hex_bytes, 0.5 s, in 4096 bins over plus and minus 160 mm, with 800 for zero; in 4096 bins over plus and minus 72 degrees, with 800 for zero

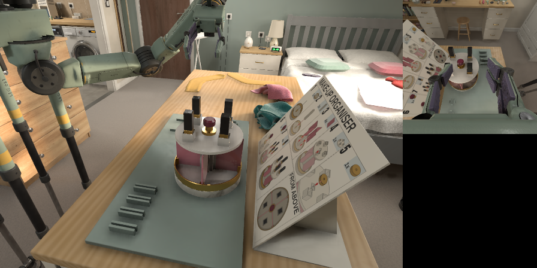R 5 126 633, -16 56 -81, -98 0 19, 70. Base. Camera 458, 1 52 85, 100 -1 0

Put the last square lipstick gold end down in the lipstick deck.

done
